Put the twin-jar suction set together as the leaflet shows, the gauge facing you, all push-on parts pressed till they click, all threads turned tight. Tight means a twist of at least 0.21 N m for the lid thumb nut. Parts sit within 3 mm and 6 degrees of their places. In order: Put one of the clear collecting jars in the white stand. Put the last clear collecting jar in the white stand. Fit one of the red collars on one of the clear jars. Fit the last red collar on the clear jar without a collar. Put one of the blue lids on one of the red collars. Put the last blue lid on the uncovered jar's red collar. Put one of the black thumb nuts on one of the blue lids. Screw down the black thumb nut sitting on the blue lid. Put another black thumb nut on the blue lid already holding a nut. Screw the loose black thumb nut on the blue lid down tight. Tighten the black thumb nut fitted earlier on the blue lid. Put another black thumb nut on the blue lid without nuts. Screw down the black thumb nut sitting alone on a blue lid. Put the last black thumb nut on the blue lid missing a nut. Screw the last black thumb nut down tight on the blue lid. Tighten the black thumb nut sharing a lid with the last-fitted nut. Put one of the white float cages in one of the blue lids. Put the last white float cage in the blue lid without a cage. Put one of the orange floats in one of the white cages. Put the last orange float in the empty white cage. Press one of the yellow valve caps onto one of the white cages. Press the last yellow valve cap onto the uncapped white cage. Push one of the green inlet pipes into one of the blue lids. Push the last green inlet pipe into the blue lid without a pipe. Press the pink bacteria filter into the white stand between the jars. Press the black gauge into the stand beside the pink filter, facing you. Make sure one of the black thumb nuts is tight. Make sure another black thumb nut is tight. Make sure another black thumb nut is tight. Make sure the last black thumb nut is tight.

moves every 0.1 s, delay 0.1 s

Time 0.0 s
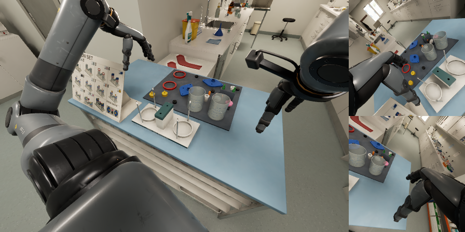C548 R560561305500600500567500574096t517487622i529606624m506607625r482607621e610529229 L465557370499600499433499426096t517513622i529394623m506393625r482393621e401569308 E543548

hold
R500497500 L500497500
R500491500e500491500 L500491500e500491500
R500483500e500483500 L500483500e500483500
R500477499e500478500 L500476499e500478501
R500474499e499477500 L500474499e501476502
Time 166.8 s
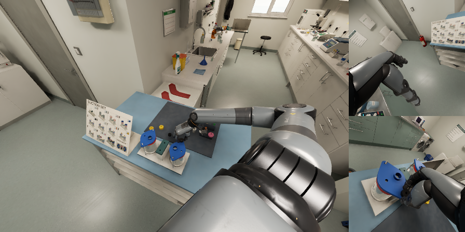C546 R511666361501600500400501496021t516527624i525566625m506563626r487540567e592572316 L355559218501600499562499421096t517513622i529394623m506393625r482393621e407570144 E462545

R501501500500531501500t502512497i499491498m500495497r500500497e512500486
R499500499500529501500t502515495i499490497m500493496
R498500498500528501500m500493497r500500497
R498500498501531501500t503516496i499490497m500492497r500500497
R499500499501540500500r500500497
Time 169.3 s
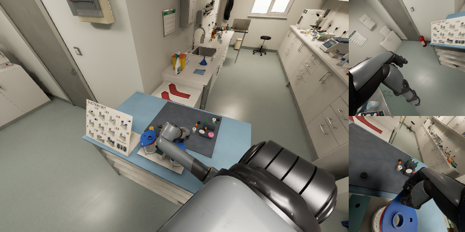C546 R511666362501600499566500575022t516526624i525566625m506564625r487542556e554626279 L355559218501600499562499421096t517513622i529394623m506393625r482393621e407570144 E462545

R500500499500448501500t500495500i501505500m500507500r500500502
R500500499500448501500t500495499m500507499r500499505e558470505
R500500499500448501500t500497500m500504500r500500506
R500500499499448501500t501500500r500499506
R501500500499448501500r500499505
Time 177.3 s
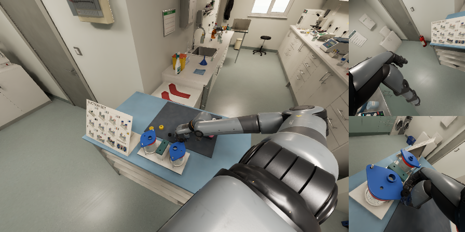C546 R511666361501600499406501535020t515527623i525564624m506563624r487540565e596571312 L355559218501600499562499421096t517513622i529394623m506393625r482393621e407570144 E462545

R498500498501534500500t504516496m500492498r500500497
R498500499501544500500i499493498m500492497r500500497
R499500499501551500500r500500497
R499500499500553500500m500493497r500500497e461561455
R499500500500553499500
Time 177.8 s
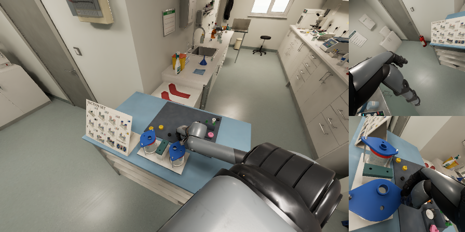C546 R511666362500600500458500591019t516528623i525565624m506562625r487540560e593602286 L355559218500600499562499421096t517513622i529394623m506393625r482393621e407570144 E462545

R498500500501552499500i499492498r500501498
R498500500501552499500e444533490
R499500500500553500500
R499500501500553500500r500501499
R498500501500553499500e442513513
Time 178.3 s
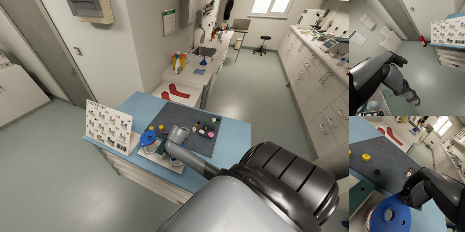C546 R511666362499600500552500585019t516528623i525564624m506562624r487541558e565623276 L355559218500600499562499421096t517513622i529394623m506393625r482393621e407570145 E462545

R498499500499539499500
R498499500499517499500r500501499
hold
R499499500
R499499500500500500500t503515496
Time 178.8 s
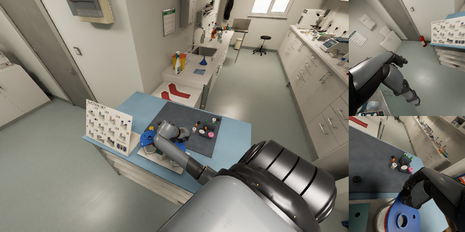C546 R511666362500600500584500554019t516528623i525564625m506562624r486543557e548626280 L355559218500600499562499421096t517513622i529394623m506393625r482393621e407570144 E462545

R499500501500499500500t501507498i500496499m500497499
R499500501499497500500t499500500i500500499m500501500
R499500501499483500500t500499500i500501500e520497499
R499500501500464500500t500498500i500502500m500502500
R500500500500452500500t500498500i500502500m500502500
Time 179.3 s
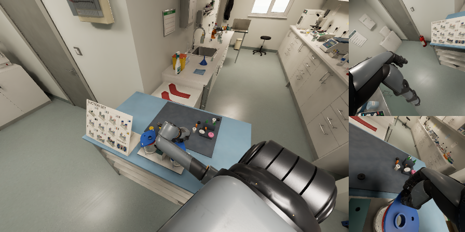C546 R511666362500600500572500569022t515526624i525566625m506564625r486543556e552626280 L355559218501600499562499421096t517513622i529394623m506393625r482393621e407570144 E462545

R501500499500448500500t500497500i500503500m500503500e560479497
R501500499500447501500t501496500i500504500m500507499r500498504
R500501499499447501500m500506499r500498506
R500500500499448500500t501499500m500503500r500498507e551460518
R501500500500448501500i500501500r500500506
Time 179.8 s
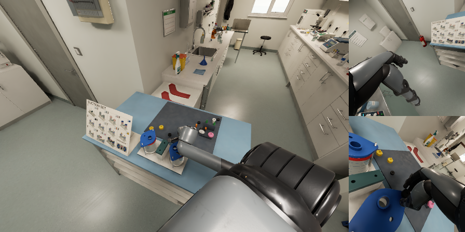C546 R510666362501600500483500599032t516522624i526570625m506571624r487541561e581614280 L355559218501600499562499421096t517513622i529394623m506393625r482393621e407570145 E462545

R501500500500448501500r500500504
R500499500499448501500r500500503
R501499501499456501500
R502498503500467501500e498436551
R502499503499474500500
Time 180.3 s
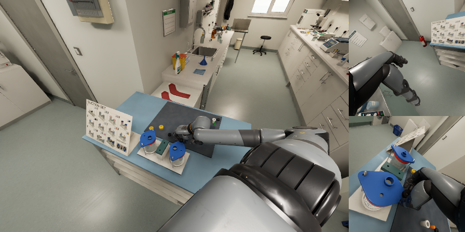C546 R510666361500600500412500547032t517522624i526571625m506571625r487540567e598583302 L355558218500600499562499421096t517513622i529394623m506393625r482393621e407570144 E462545

R503498503499475500500
R503498503500475500500
R501499502500474500500
R500499500499472500500e493520502
R499499500499472500500e494528498
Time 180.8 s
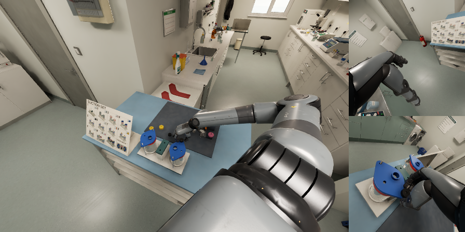C546 R511666361500600501400500500032t517522624i526571625m506571625r487540567e592565318 L355559218501600499562499421096t517513622i529394623m506393625r482393621e407570144 E462545

R500500499499481500500
R499499500
hold
hold
hold
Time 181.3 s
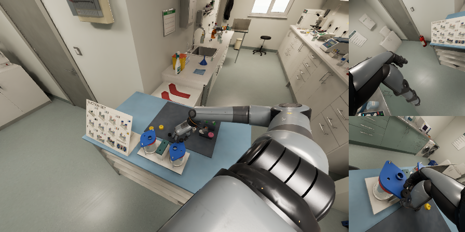C546 R511666361500600500402500478032t517522624i526571625m506571625r487540567e590573318 L355559218501600499562499421096t517513622i529394623m506393625r482393621e407570144 E462545

hold
hold
R501501500
hold
hold
hold
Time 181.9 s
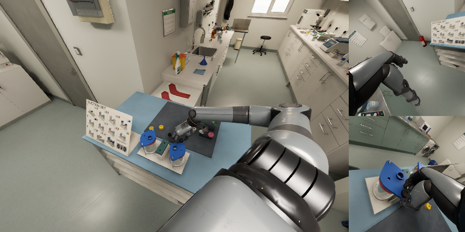C546 R511666361500600500402500478032t517522624i526571625m506571625r487540567e590573318 L355559218501600499562499421096t517513622i529394623m506393625r482393621e407570144 E462545

Rt500504500i500496500m500495500
R500499500t500505500i500495500
R500499500500502500500m500495500
R500500500500506500500t500504500i500495500m500495500
R501500500500515499500t500504500i500499500m500495500
R501500501500524499500t500499500m500499500
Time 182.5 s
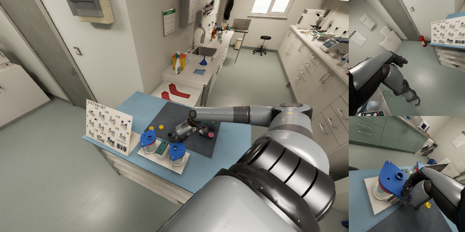C546 R511666361500600500402500483022t517527624i525566625m506565625r487540567e591572318 L355559218501600499562499421096t517513622i529394623m506393625r482393621e407570144 E462545

R501501501501529500500t501505499i500497499m500498499r500500499
R500501499500529501500t502511497i499493498m500495497r500500497e512501486
R498500498500528501500t502515496i499491498m500493497e516525472
R498500498500528501500r500500497e515544461
R499500498501529501500t503515496m500493498r500500497
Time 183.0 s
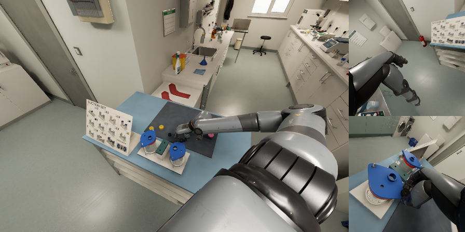C546 R511666361501600499405501532019t516528623i525565624m506563624r487540564e596572311 L355559218501600499562499421096t517513622i529394623m506393625r482393621e407570144 E462545

R499500498501536500500r500500497
R498500499501546499500r500500497
R499500499501552500500i499492498r500500497
R499500499501553500500
R499500500500553499500r500501498
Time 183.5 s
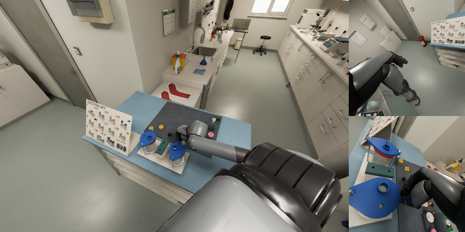C546 R511666362500600499452500588019t516529623i525565625m506563625r487540560e592604285 L355558218501600499562499421096t517513622i529394623m506393625r482393621e407570145 E462545

R498500500500553499500
R499500500501553499500e443530492
R499500501501552499500r500501498
R499500501500552499500
R499500500500551500500e447510516
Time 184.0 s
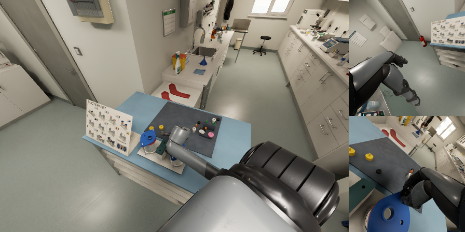C546 R511666362500600500547500588018t516528623i525564625m506562624r487542558e563624276 L355559218500600499562499421096t517513622i529394623m506393625r482393621e407570145 E462545

R499500500500535499500e470503518
R499500501499514499500
hold
hold
R499499501500498500500t503513496i499494498m500495498r500501500
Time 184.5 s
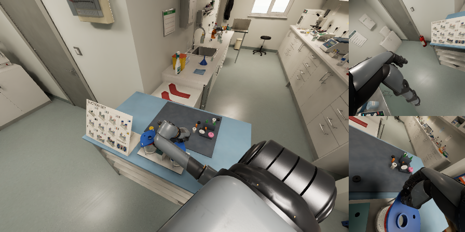C546 R511666362500600500584500554018t516528623i525565625m506562625r487542556e549626280 L355559218501600499562499421096t517513622i529394623m506393625r482393621e407570145 E462545

R499499501500493500500t501506499i500497499m500498499
R499500501500475500500t500499500i500501500m500501500r500499500
R500500501500457500500r500499500e550489495
R500500500500449500500t500498500i500502500m500502500
R500500499499448500500t500498500i500502500m500502500
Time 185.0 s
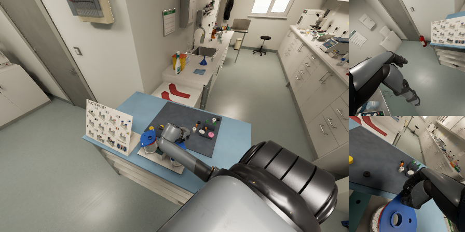C546 R511666362500600500560500580022t516527624i525566625m506564625r487542556e561624279 L355559218501600499562499421096t517513622i529394623m506393625r482393621e407570145 E462545

R500500499499447500500t500496500i500504500m500505500r500500501e557470505
R500500500500447500500t500495500i500504500m500507500r500499505
R500500499500447501500t501497500r500498506
R500500499499447501500t501500500m500503500r500498506e544446533
R501500500499448501500r500500506
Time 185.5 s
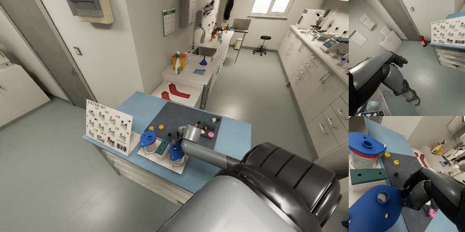C546 R511666362501600500466500594032t516522624i526570625m506571625r487541560e589607283 L355559218501600499562499421096t517513622i529394623m506393625r482393621e407570144 E462545

R501499500499450501500r500500504
R501498501499459501500
R501499502500470501500r500500501e493440547
R501499502500475500500
R503499503500476499500
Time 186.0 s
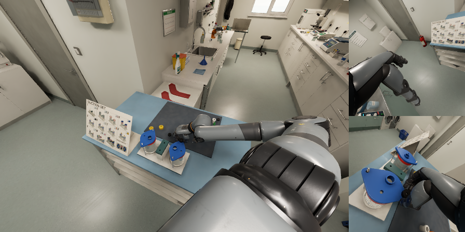C546 R510666360500600500408500539032t517523624i526571625m506572625r487540566e597573309 L355559218500600499562499421096t517513622i529394623m506393625r482393621e407570144 E462545

R503499502500475500500
R501499500499472500500e492510506
R500499499499471500500e495528498
R500499499499474500500
R500500500499485500500
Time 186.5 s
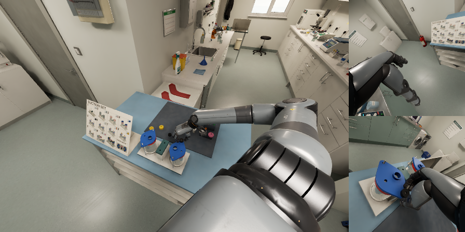C546 R511666361501600501400501491032t517523624i526571625m506572625r487540566e591570318 L355559218501600499562499421096t517513622i529394623m506393625r482393621e407570144 E462545

R499499500499495500500
hold
hold
hold
R501501500500501500500t500501500i500498500m500498500
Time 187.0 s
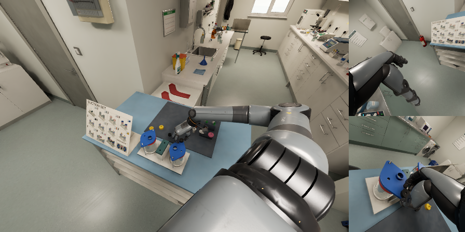C546 R511666361500600500403500478032t517523624i526571625m506572625r487540566e590573318 L355559218501600499562499421096t517513622i529394623m506393625r482393621e407570144 E462545

R501501500500502500500t500505500i499494500m500494500
R500500500500503500500
R500500500500505500500t500505500i499494500m500494500
R500500500500514500500t500504500i500499500m500494500
R501500500500524500500t500499500m500494500
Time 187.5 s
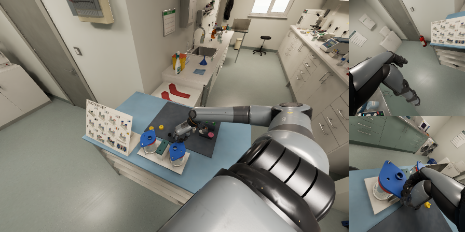C546 R511666361500600500402500483022t517527624i525566625m506566625r487540566e590572318 L355559218501600499562499421096t517513622i529394623m506393625r482393621e407570144 E462545

R502501501500529500500t500501499i500497499m500499499
R501501499500528500500t501507498i499493498m500497498r500500499e511499488
R499500498500527501500t501513497i499490498m500494497r500500497e515521475
R498500498500527501500t502516496i499490498m500492497e515541463
R499500498501528501500r500500497
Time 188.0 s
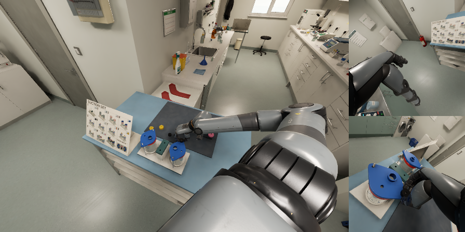C546 R511666361501600499405501531020t515528623i525564625m506563625r487540565e596571312 L355559218501600499562499421096t517513622i529394623m506393625r482393621e407570144 E462545

R500500498501534500500t504517495r500500497
R499501498500544499500t504516496i499492497
R499501499500551500500r500500497
R500500499501553500500
R499500499501553499500t504516496r500501497
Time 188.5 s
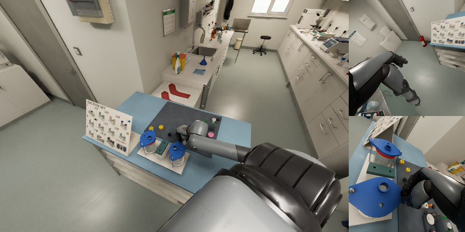C546 R511666362499600499449501586018t515528623i525564625m506562625r487540561e593602286 L355559218501600499562499421096t517513622i529394623m506393625r482393621e407570144 E462545

R499501500500553499500
R499500500500553499500e443533490
R499500500500552499500i499490497r500501498
R499500501500552499500
R499500500500553499500e444512515
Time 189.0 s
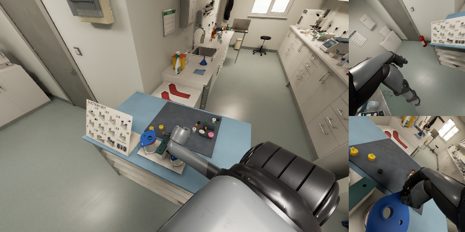C546 R511666362499600500543501590018t516528623i525565625m506562624r487541558e565623275 L355559218500600499562499421096t517513622i529394623m506393625r482393621e407570145 E462545

R499500500500539499500e466503520
R499500500499518499500
hold
hold
Rt503515496i499491498m500494498r500501500
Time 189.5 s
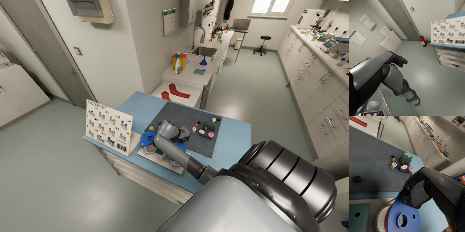C546 R511666361500600500584500554018t516528623i525564625m506562624r487542556e549626280 L355559218501600499562499421096t517513622i529394623m506393625r482393621e407570144 E462545

R499500500500498499500t501507498i500496499m500497499
R499500501500493499500t499500500i500499500m500500499r500499500
R500500501500476500500t500499500i500501500m500501500r500499500
R500500501500457500500t500498500i500501500m500502500e549490494
R500500500500449500500t500498500i500502500m500502500
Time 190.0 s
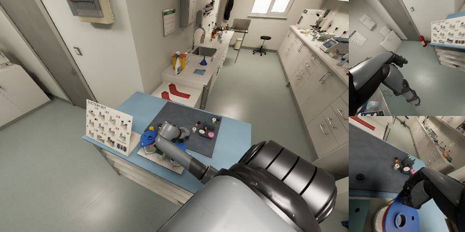C546 R511666362500600500574500567021t515527624i525566625m506563625r487542556e554626279 L355559218501600499562499421096t517513622i529394623m506393625r482393621e407570144 E462545

R501500499499448500500t500497500i500503500m500503500e559476499
R500500499499448500500t500495500i500505500m500507500r500499504
R500500500499447501500t501496500r500498506e555463512
R500500500500448501500t501499500m500504500r500498506
R501500500500448501500r500499506
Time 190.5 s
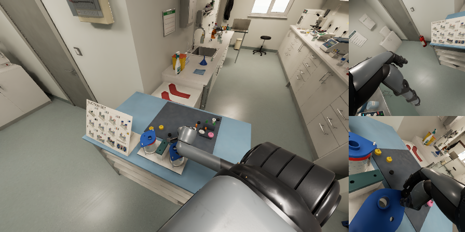C546 R511666362502600500486501599032t516522624i526571625m506570625r487541560e584612281 L355559218501600499562499421096t517513622i529394623m506393625r482393621e407570145 E462545

R501500500499447501500r500500505e535434547
R500499500499449501500
R501498502499459501500
R502498503499469501500
R502498503499473500500
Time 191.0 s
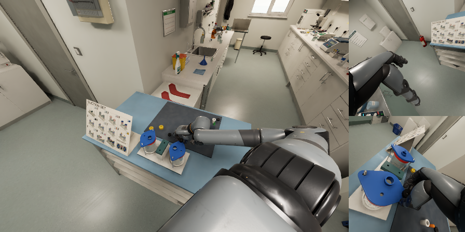C546 R510666361501600500412501548032t517522624i526571625m506571625r487540566e598579305 L355558218500600499562499421096t517513622i529394623m506393625r482393621e407570144 E462545

R502498503500474500500e484470529
R502499503500473500500
R500499500499471500500e492516504
R499498500499470500500
R500500499499478500500
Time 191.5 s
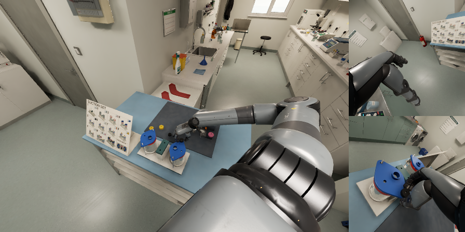C546 R511666362501600501400501498032t517522624i526571625m506571625r487540567e592569318 L355559218501600499562499421096t517513622i529394623m506393625r482393621e407570145 E462545

R499499500499490500500
hold
hold
Rt500501500i500497500m500499500
R501500500t500505500i499493500m500495500
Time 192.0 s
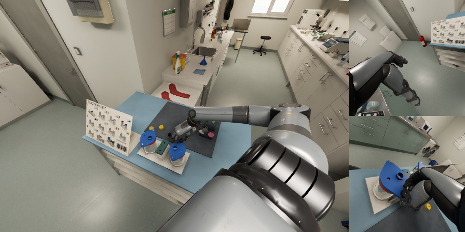C546 R511666361501600500403501478032t517523624i526571625m506571625r487540567e590573318 L355559218501600499562499421096t517513622i529394623m506393625r482393621e407570144 E462545

R501500500499501501500
R501500500499503501500t500505500i499493499m500495500
R500500500500506500500t500504500i500498499m500494500
R501500500501515499500t500499500i500498499
R501500501501524499500t500501500m500499500
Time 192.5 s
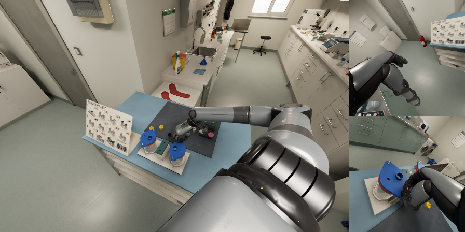C546 R511666361500600499402500482022t517527624i525566625m506565625r487540567e590573318 L355559218501600499562499421096t517513622i529394623m506393625r482393621e407570144 E462545

R501501501500528500500t501506499i500494499m500498499r500501499
R501501500500528501500t501513497i499491498m500495497r500500497e511499488
R499501498500527501500t502516495i499490497m500493496e515519476
R499500498500527501500i499490497m500493497r500500497e515541463
R499500498500528501500t503516496r500500497
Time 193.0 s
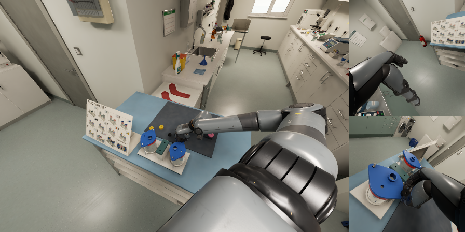C546 R511666361501600499405501531019t515529623i525565625m506563624r487540564e596571312 L355559218501600499562499421096t517513622i529394623m506393625r482393621e407570144 E462545

R500500498501534500500t504516496r500500497
R499500499501544499500i499490498r500500497
R500500499501551499500
R500500499501553499500t504516496r500501497
R500501499500553500500
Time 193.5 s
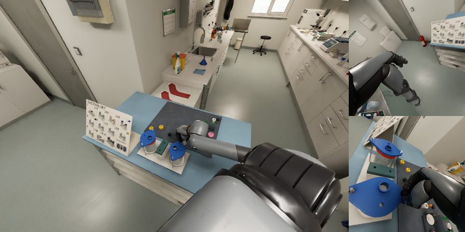C546 R511666362500600499448501586018t515529623i525565625m506563624r487540560e593602286 L355558218501600499562499421096t517513622i529394623m506393625r482393621e407570145 E462545

R499501500500553500500
R499501500500553499500r500501499e443533491
R500500500500553498500
R500500500500553499500
R499501500500552499500m500495498r500501499e445511514
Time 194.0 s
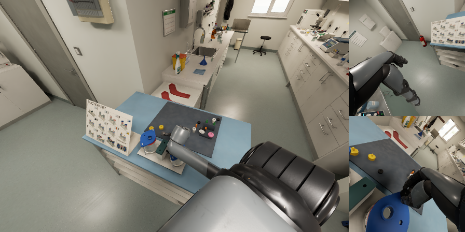C546 R511666362499600500543501590018t516528624i525564625m506562624r487542557e564623276 L355559218500600499562499421096t517513622i529394623m506393625r482393621e407570145 E462545

R499500499499539499500e466503519
R500500499499518499500
hold
hold
Rt504513496i499491497m500496499
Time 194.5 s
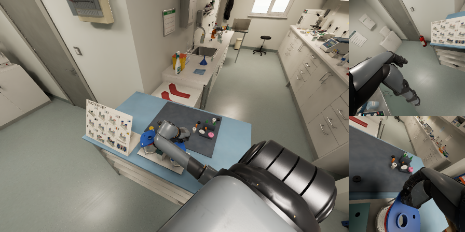C546 R511666361500600500584500554018t516529624i525564625m506563624r486543557e549626280 L355559218501600499562499421096t517513622i529394623m506393625r482393621e407570144 E462545

R500500500500498499500t501506499i500496499m500498500
R500500500500493499500t499500500i500499500m500501500
R500500500500477500500t499499500i500501500
R500501500500460501500t499499500i500501500m500502500e547491494
R501501500499452501500t500498500i500502500m500502500
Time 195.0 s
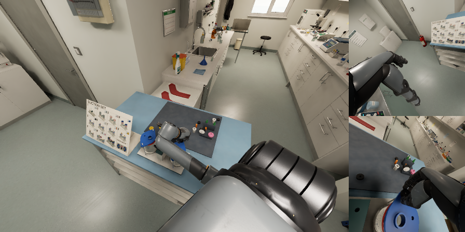C546 R511666362501600500574499567021t516527624i525566626m506564625r486543557e554626279 L355559218501600499562499421096t517513622i529394623m506393625r482393621e407570144 E462545

R501500499499450500500t500497500i500503500m500504500
R500500499500450500500t501494499i501506499m500507499r500499504e555471503
R499500500500450501500t501496500i500504499m500505500r500498506
R500499500500450501500t501498500r500498508
R501499501500451501500
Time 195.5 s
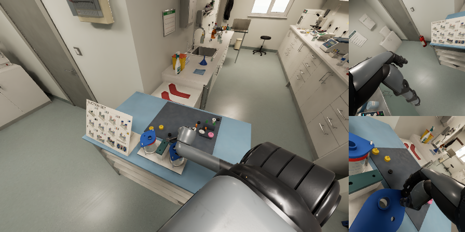C546 R511666361501600500491500600032t516522623i526571625m506570624r487541560e583613281 L355559218501600499562499421096t517513622i529394623m506393625r482393621e407570145 E462545

R501499501499450501500t500501500i500499500r500500504e536442541
R500499501499451501500r500500502
R500499501499460501500
R500498502499468501500
R500498502499471501500
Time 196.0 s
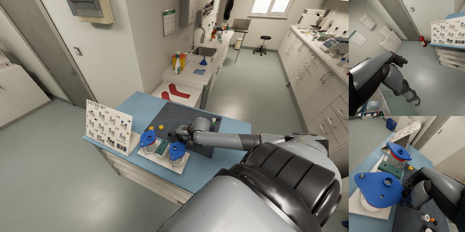C546 R510667360501600500417501556032t517522624i526571625m506571625r487540566e598584301 L355559218500600499562499421096t517513622i529394623m506393625r482393621e407570144 E462545

R502498503500479501500
hold
R501499501500498500500
hold
hold
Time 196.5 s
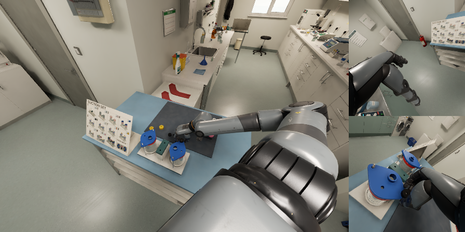C546 R511666361500600500404500528032t517522624i526571625m506571625r487540566e595568314 L355559218501600499562499421096t517513622i529394623m506393625r482393621e407570144 E462545

R500499501499501500500t500505500i500495500m500495500
R500499501
R500499501500503500500t500505500i500495500m500495500
R500500500500506500500t500504500i499495500m500495500
R499501498500515500500t500499500i500499500m500495500e509529477
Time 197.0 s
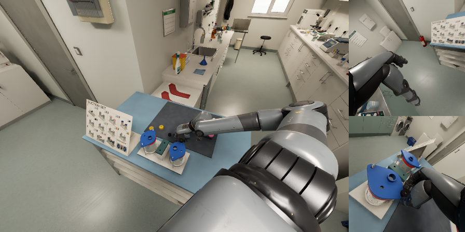C546 R511666361500600499405501530024t517526624i525567625m506566625r487540566e596568314 L355559218501600499562499421096t517513622i529394623m506393625r482393621e407570144 E462545

R499501498500526500500t500501500i500499500m500499500
R501501499500532500500t501508498i500497499m500498499
R501501500501539500500t502515496i500494498m500495497r500500497
R501501500501546500500t502516495i499492497m500492496
R501500500501550500500t502515496r500500497
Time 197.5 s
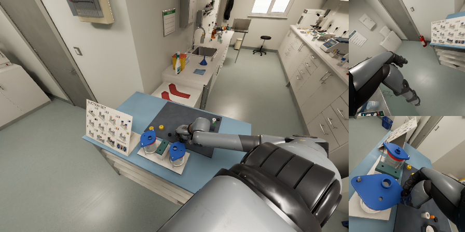C546 R510666361500600499430501571020t516528623i525564625m506565625r487540566e597591295 L355559218501600499562499421096t517513622i529394623m506393625r482393621e407570144 E462545

R500500500500550499500i499491498m500492497r500500497
R500500501500550499500r500500497
R501500501501550499500t501514496e450535488
R501500500501550499500r500500497
R501500500500550499500
